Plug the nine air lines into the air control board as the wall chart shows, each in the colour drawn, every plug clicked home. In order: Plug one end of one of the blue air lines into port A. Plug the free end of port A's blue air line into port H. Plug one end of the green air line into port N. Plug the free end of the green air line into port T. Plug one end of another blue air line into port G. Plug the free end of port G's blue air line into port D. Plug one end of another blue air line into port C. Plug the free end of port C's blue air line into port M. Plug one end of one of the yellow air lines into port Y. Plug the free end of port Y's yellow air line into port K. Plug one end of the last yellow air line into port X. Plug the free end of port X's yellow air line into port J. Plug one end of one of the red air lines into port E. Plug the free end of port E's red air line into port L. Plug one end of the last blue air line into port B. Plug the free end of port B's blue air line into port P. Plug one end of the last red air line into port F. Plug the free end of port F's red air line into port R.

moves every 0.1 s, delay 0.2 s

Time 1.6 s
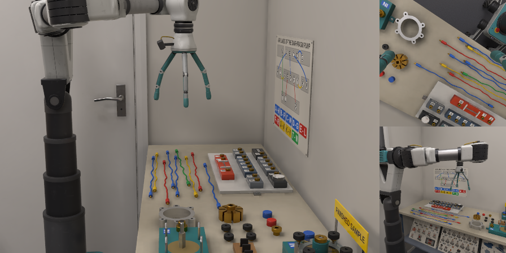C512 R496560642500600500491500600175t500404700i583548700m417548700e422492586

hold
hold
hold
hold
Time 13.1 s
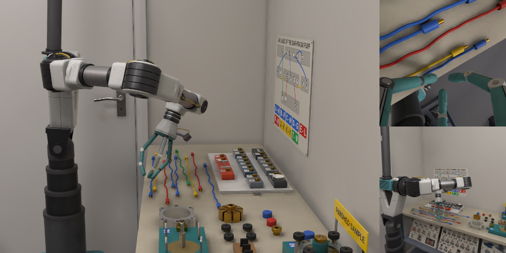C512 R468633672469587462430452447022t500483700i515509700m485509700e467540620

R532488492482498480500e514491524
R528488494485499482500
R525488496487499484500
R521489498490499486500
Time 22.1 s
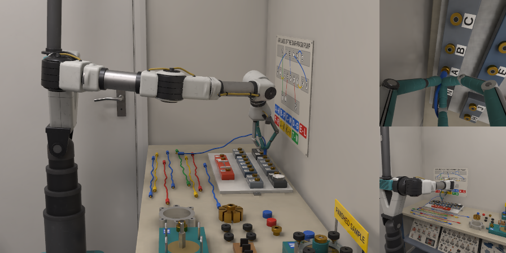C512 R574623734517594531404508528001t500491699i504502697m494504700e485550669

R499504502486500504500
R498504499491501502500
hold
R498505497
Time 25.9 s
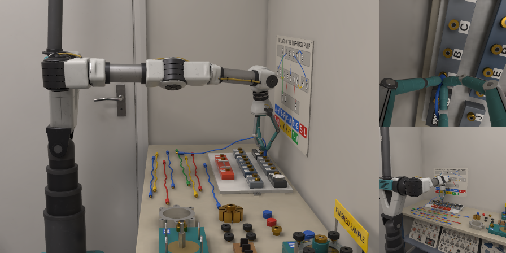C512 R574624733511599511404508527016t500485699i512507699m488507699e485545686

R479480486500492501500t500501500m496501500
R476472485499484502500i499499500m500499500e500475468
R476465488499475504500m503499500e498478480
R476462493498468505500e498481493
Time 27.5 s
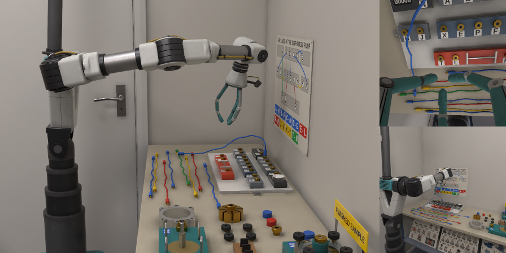C512 R533596736476596512457501410022t500483699i515509699m485509700e483526667

R467503523513462505500e503512511
R470508526514463505500e504515517
R473513529515463505500
R476517530516464505500
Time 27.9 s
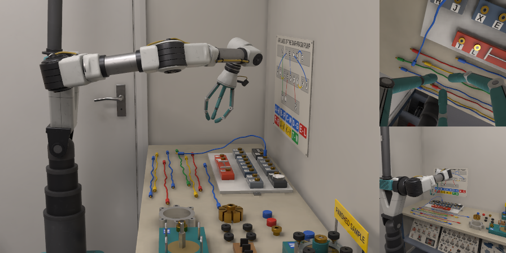C512 R521596743464593513500514401022t500483699i515509699m485509700e484530669

R479522532517464506500
R482526533518465505500
R483529533519466505500
R484532531520466505500
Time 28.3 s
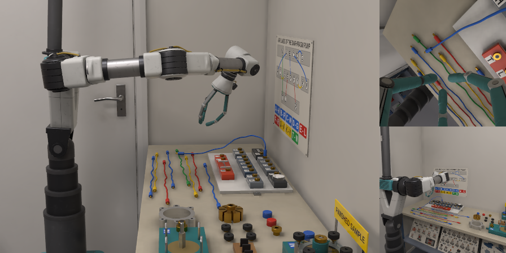C512 R513603753453587513539533414022t500483699i515509699m485509700e485538679

R485534528522467505500
R487536526522468505500
R489537522522469505500
R491535518520473504500
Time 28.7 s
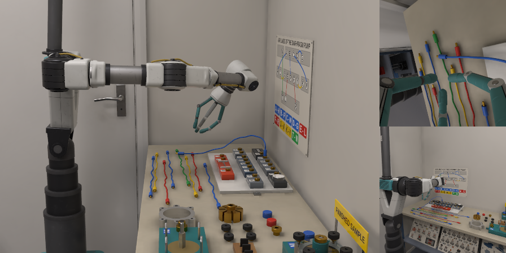C512 R508614763443581513564554445022t500483699i515509699m485509700e484550692

R492527513516480502500
R494518508511487501500
R493513504508491502500
R494511503506492502500e487513525
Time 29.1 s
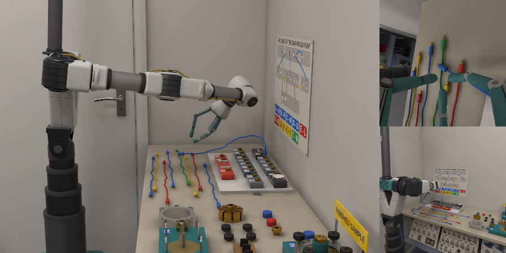C512 R505624768436576513572565475022t500483699i515509699m485509700e479559706

R495508504505494501500e490512519
R498502503503496499500e494507511
hold
hold
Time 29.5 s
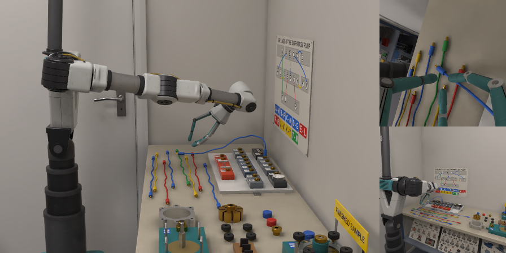C512 R504627769434574512572568485022t500483699i515509699m485509700e476563713

R496499499
Re499502500
hold
hold
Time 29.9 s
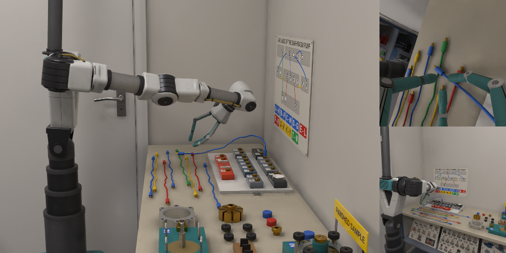C512 R505627770434574512573567485022t500483699i515509699m485509700e476563713

hold
hold
hold
R488507501501499502500
R479516502502498505500
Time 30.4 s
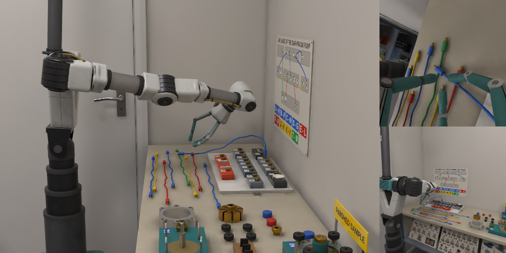C512 R505627770434574513573567485022t500483699i515509699m485509700e475563713

R473524502502497507500
R473526501502498507500
R479524501
R486520500
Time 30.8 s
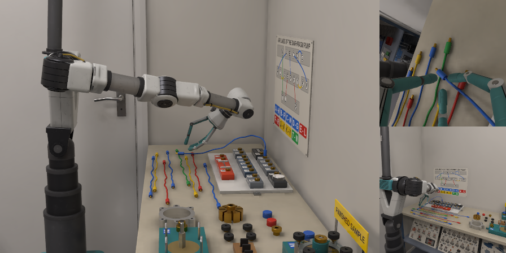C512 R498634770429569512568572489022t500483699i515509699m485509700e475566711

R492513500
hold
Ri500501500
hold
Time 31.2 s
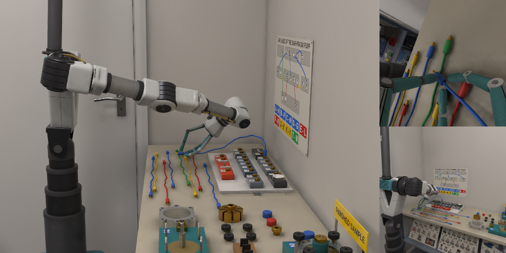C512 R495639771427568513567574489021t500483699i515507699m485509700e475569710

hold
Ri500502501
Ri500503501
Ri490496500m509495500
Ri488496500m511494500
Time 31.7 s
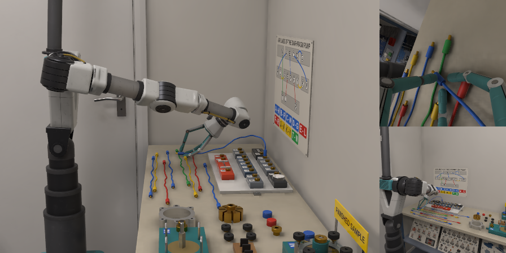C512 R495639771428568513567574489021t500483699i515507700m485508700e475569710

Ri487497500m512494499
Ri491497499m503499499
Ri493497498
Ri496498496m501501497
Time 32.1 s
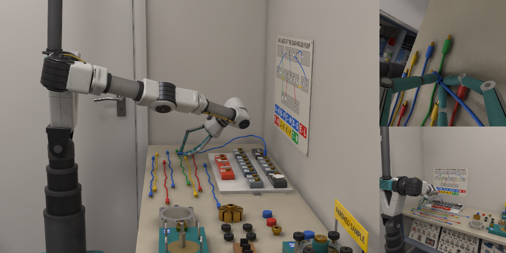C512 R495639771428568512567574489008t500483700i506504701m493503700e475569710

Ri502500497m503502497
Ri506501497m504503497
Ri507501498m504503499
Ri503501501m500500502
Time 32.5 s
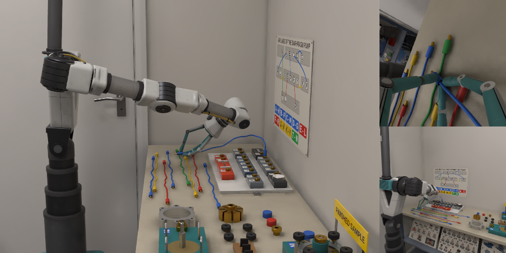C512 R495639771428568513567574489009t500483699i506504698m493505698e475569710

Ri499500502m498498502
Ri497500502
hold
hold
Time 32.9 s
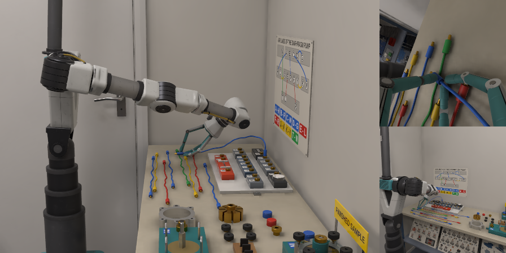C512 R495639770428568513567574489011t500483700i509505699m493505699e475569710

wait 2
Rt500503500i498499500m501498500
Rt500505500i496498500m503497500
Rt500501500i496498500
Ri495497500m504497500
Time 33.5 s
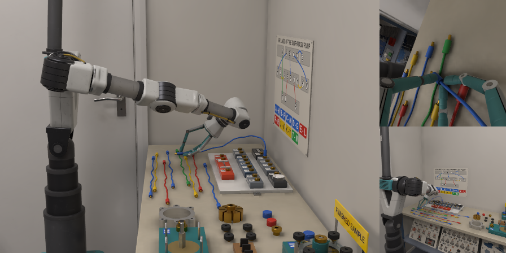C512 R495639771428568513567574489009t500484700i507504699m493505699e475569710

Ri495497500m505497500
Ri494497499m506497499
Ri493497499m508497499
Rt500508497i487494494m513494494
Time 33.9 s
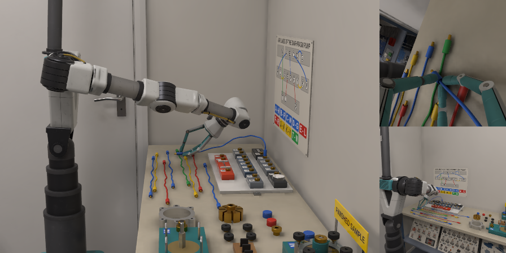C512 R495639771428568513567574489007t500483700i506502701m494503701e475569710

R498497499t500509497m513494494
R500488499i486494494
R503477499
R509465498499500495500
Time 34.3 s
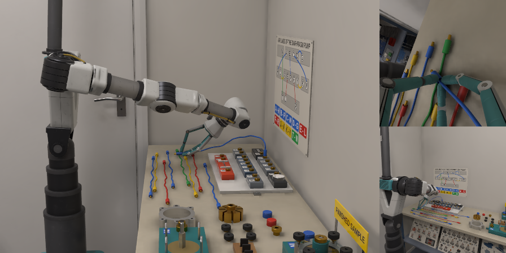C512 R495639770427568513567574489005t500486699i506501701m494501701e475569710

R515459498498500489500e517459480
R526457497496499479500e518443473
R534460497494499471500e513436475
R539465497493499465500
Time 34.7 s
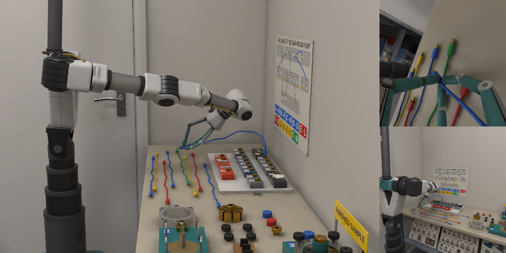C512 R499629770433573511572568488004t500486699i505501701m494501701e480556704

R540471498493500463500t500505499m514495495
R540475498493500462500t500506499i485494494m515494494
R540478499493500461500t500507498i484493493m516493493
R540479498493499461500t500508497i482492492m517492492
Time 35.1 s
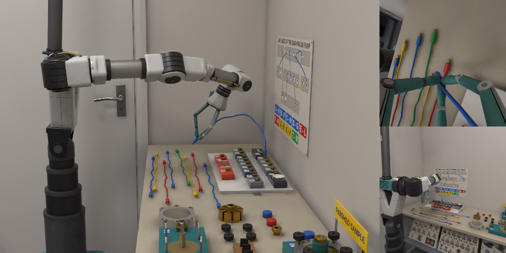C512 R515619768466594504593534485002t500488698i505500701m495501700e482533697

R539480499492499461500t500509497i481491491m519491492
R540482498492499462500t500510497i480491491m520490491e489466505
R540486499493499463500t500511496i478490490m521490490e491477508
R539496499494500467500t500512496i477489489m522489489e495493509
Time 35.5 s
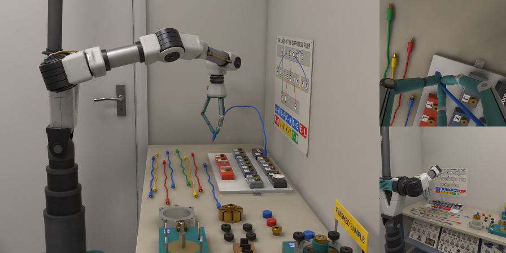C512 R532613767511599495598489484001t500489698i505500701m495501700e479516697

R535505500495500472500t500514495i476488488m523488488e498504512
R526516501496500482500i474488487m525488488e503519510
R517521502i475488487m524488488
R509517501t500512496i477489489m521489490
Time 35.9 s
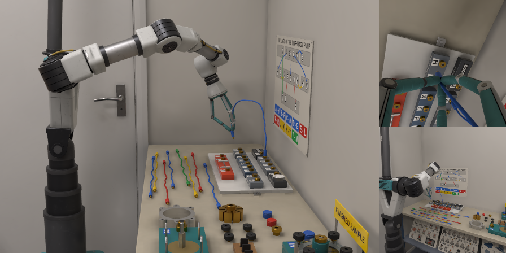C512 R547612766545588488587453487001t500489698i505500700m496501700e478515700

Rt500506498i484493493m514493494
R500502501500500499500t500504499i487495495m510495496
hold
hold
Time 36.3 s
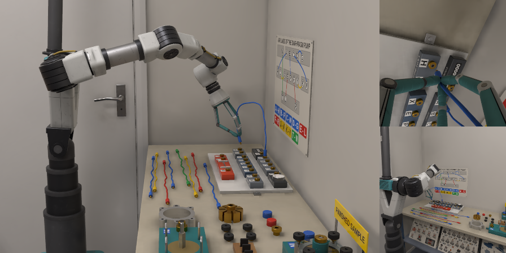C512 R551617766550586487585449487000t500489698i505500701m497501700e478519701

hold
hold
R500500501501500504500
R501501501501500508500
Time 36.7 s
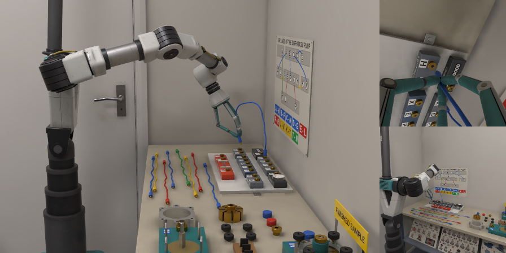C512 R551617766550586487585449487001t500488698i505500701m496501700e478519701

R503502501502500511500
R504502501502500513500
R503502502502500512500
R502502502502500509500
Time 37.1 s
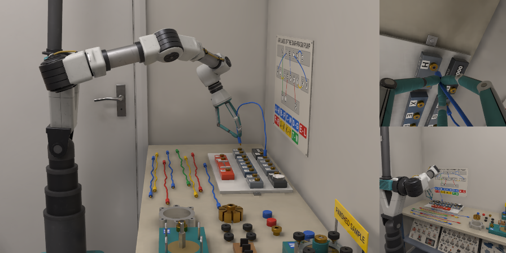C512 R552618766542590489589457486001t500488698i505500701m496501700e480524701

R501503501501499505500
R501503500
R501503499500500501500
R501503499
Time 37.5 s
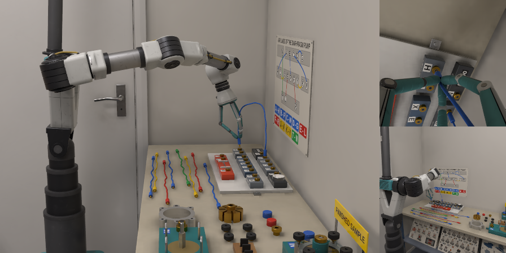C512 R552620767533594491593466486001t500488698i505500701m496501700e480529701

R499504500
R498504500
R498504501
hold
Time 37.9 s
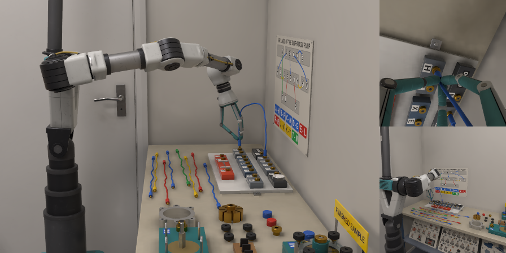C512 R553621766532594491593467486001t500488698i505500701m496502700e481530701

hold
hold
R500503499502500505500
R501504498504499509500
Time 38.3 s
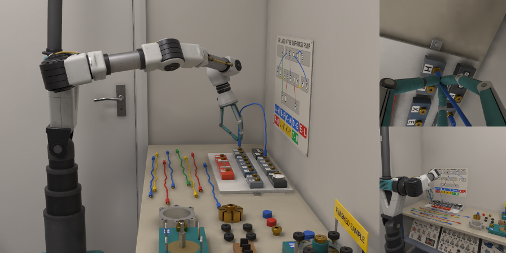C512 R553621766532594491593467486001t500488698i505500701m496502700e481530701

R503506497506499513500
R503506497506499513500t500505499i486495494m512493495
R501506498504500510500t500506498i485494493m514492494
R500505499502500506500t500507498i483493493m515491493
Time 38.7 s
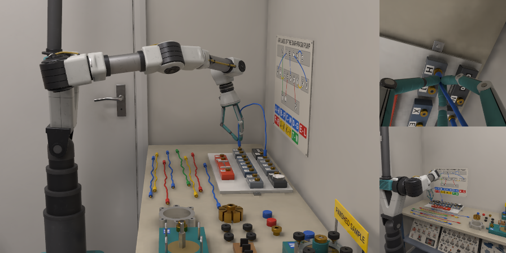C512 R553622766522597495596477485001t500488698i505500701m496502700e481535701

Rt500508497i482492492m516490492
Rt500509497i481491491m518489492
Rt500510497i479490491m519489491
Rt500512496i478489490m520488490
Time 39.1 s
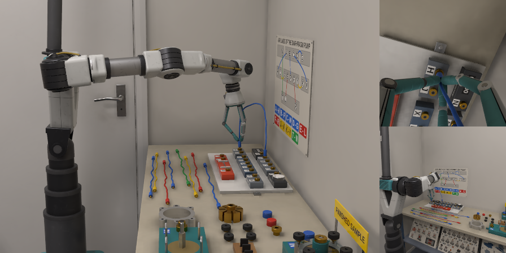C512 R553622766516599498597484485001t500489698i505501700m496503700e481537702

R497506501i477489489m522487489
R497510502t500514495i475488488m523486488
R497513502t500515495i474487487m524486488
R497515502t500516494i473486486m525485486
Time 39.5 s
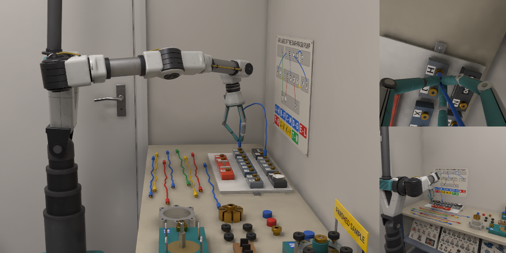C512 R553622766516599498597484485001t500489698i505501700m496503700e481538702

R497516502i472485485m527484485
R497514502t500517493i470484484m528483484
R496511502t500518493i469483484m529482484
R497508502t500519493i468482483m530481483
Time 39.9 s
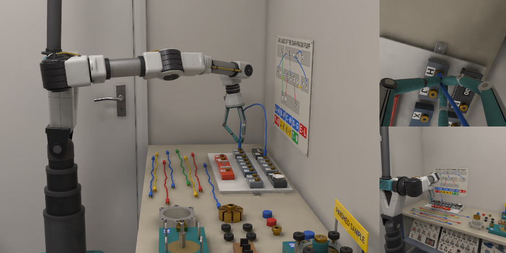C512 R553624766516599498597484484000t500490697i505502700m497503700e481539703

R497505502t500520492i467482482m531480482
R497501502t500521492i465481481m533480481
R497498502t500522491i464480480m534479480
R497497502t500523490i463480478m535478478
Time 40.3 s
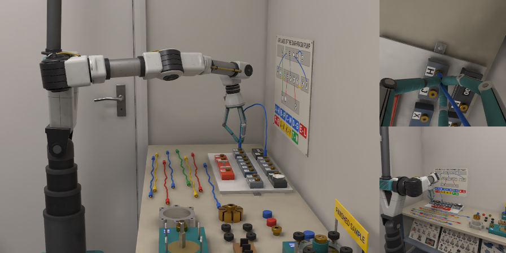C512 R553624766516599498597484484000t500490697i505502700m497503700e481539703

Rt500524489i462479477m536478477
Rt500525489i461479476m537477476
Rt500526488i460478475m538477475
Rt500527488i459477474m540476474
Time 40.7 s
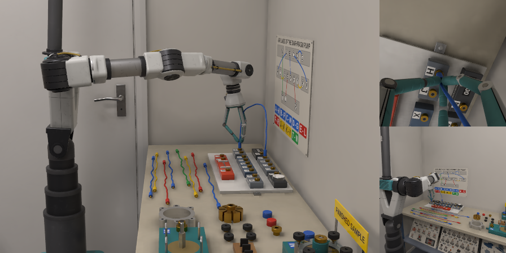C512 R553624766516599498598484485000t500490697i504501700m497503700e481538703

Rt500528487i457477473m541475473
Rt500529487i456476472m542475472
hold
Rt500521491i468483481m530481481
R497498501t500505498i491496493m507494493
Rt500494502i508506499m490504499
R496497502t500492503i511507500m488505500
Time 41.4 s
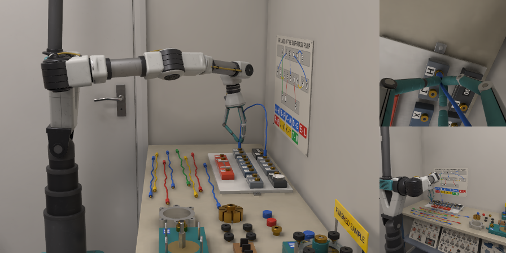C512 R553624766516599498598484485000t500490697i505502700m497503700e481538702

R491494502t500491502i512508501m487505501
R483491502t500497501i505503501m495503501
R474487498
R466483493t500502500i499499500m501499500
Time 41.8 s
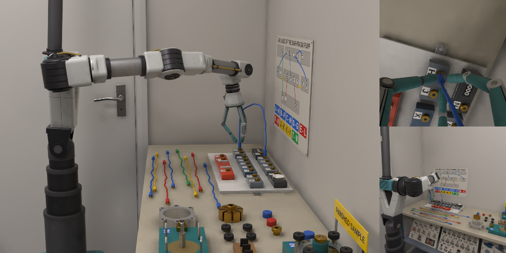C512 R552623766515599498598484485024t500481700i516509699m484509699e482536701

R459480483500501500500
R455478475499504500500
R455475472498514500500m501500500
R459475473496524500500e494467479
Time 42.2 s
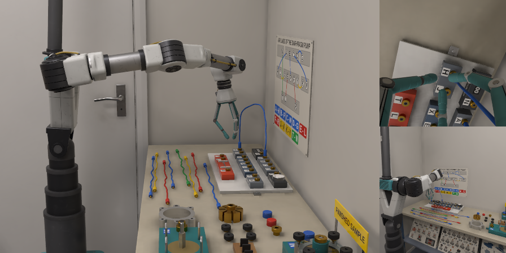C512 R541617763516599498597484484022t500483700i515509699m484509699e483525688

R466481472495533500500e493471490
R472490470494537499500
R476498466494538497500
R478504463494538495500
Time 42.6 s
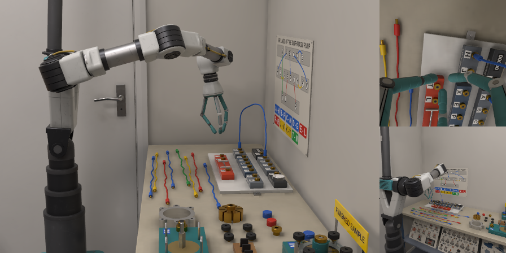C512 R528610753516598490589482459022t500483700i515509699m485509699e480514681

R480506461493539494500
R480508460493539493500
R480508461493538491500
R480509460493537490500
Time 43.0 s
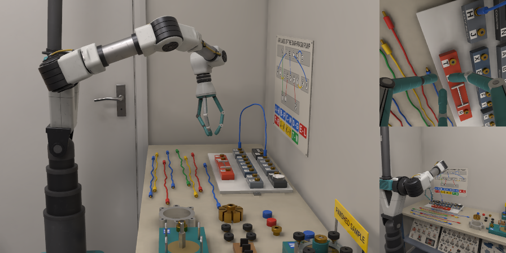C512 R520611739514596476561473426022t500483700i515509699m485509699e479510678

R480508460493537488500e499497491
R480508460493537487500e500500490
R480509460492536486500e502506486
R480510460492536485500e504511488
